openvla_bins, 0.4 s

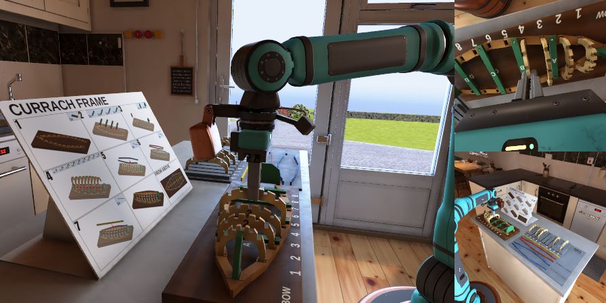R 49 76 570, -3 97 23, -21 22 -95, 5. Camera 309, 3 -97 -23

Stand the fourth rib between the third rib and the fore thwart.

128 132 130 128 128 128 1
